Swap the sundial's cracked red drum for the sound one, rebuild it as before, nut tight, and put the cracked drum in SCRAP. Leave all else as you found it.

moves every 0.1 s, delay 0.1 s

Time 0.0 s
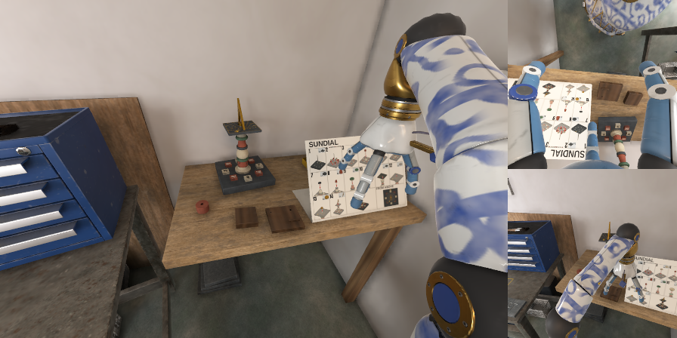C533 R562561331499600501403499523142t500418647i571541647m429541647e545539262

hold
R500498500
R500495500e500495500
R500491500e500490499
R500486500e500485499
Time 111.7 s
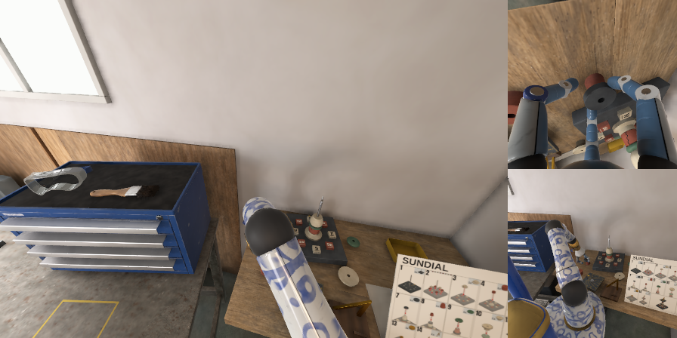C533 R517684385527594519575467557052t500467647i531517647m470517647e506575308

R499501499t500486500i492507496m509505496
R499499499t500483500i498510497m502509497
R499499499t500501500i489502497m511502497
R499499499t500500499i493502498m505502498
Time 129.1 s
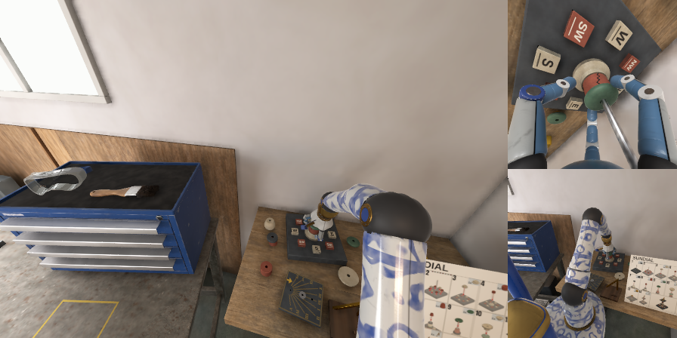C533 R570669389504594533510467594060t500464646i534519647m466519647e559560303

R500471499m511496497
R501457499i490496497m512496497
R501449499i489496497
R501445498m512496497
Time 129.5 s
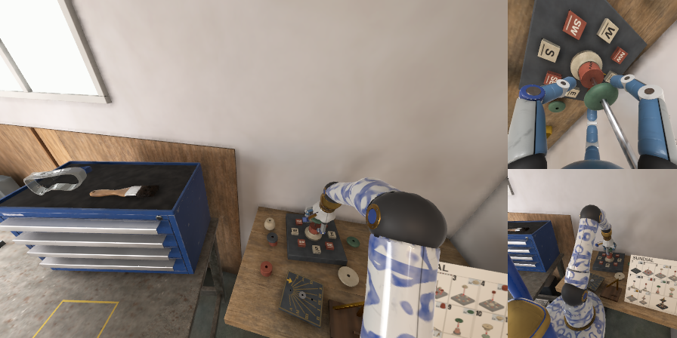C533 R571652389504594534510466594060t500464646i534519647m466519647e557555296

R501445498i488496497m513496497
R501448498i487496497
R500453498500501500500i486495496m513495496
R500462498i485495496
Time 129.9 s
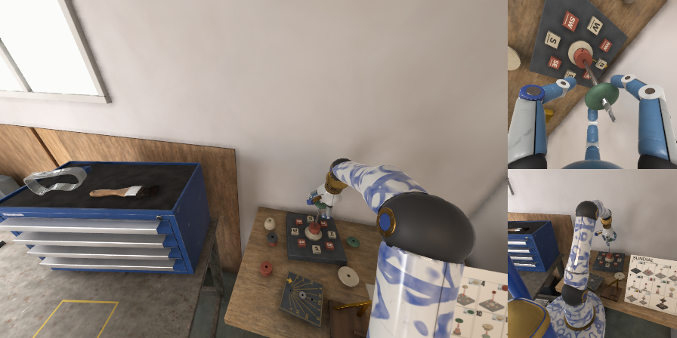C533 R571631389504594533510466594060t500464646i535519647m467520647e555550290

R501470498m513494496
R501472499i484495496m514495496
R498474500i483495496
R481482507501503500500
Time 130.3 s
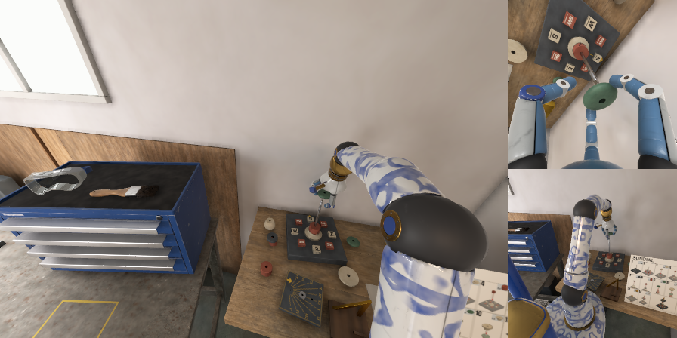C533 R571618388504594533511466594058t500464646i534517646m467516646e554549288

R463494515500506500500i483497496m515497496
R452509519500509500500m516498496
R448522520501511500500i483498496
R450532518501512500500i482498496m517499496
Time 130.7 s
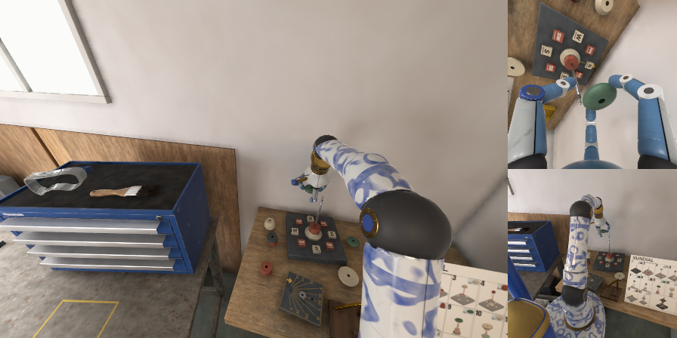C533 R552621396508594533522466591058t500464646i533517646m466516646e547552294

R454539517501513500500
R459546516501515500500i481499496m518499496
R463549514500515500500
R467552512500514500500m518500496
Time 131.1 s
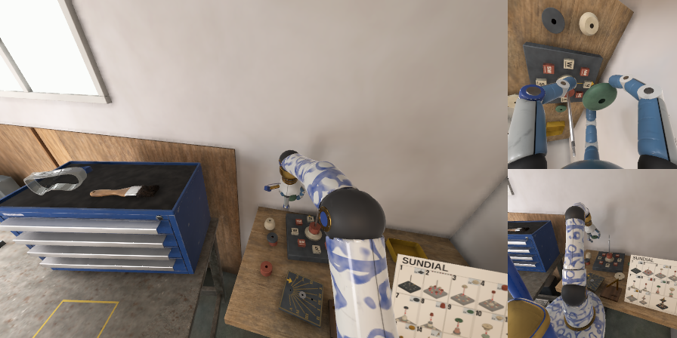C533 R534640402515594530541467585058t500464646i533518647m467517646e536561305

R471554510501513500500i480498495m519500495
R475556509501512500500
R479553508501510500500i479498495
R486541506501506500500m520499496
